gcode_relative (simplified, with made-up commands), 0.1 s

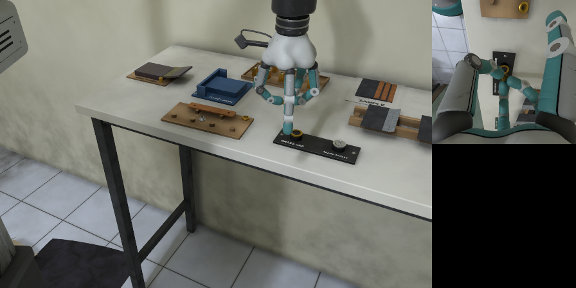R 328 -516 945, 0 0 -100, 29 -96 0, 11, tips 0 -13 132, 93 -31 143, 7 11 132, -9 11 132, -94 -30 143. Base. Camera -370 -436 1329, 82 7 -57, 7 -100 -2

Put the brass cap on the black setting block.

G91 G1 X-2.6 Y-7.3 Z-4.1 A0.1 B0.0 C2.4 S0.0
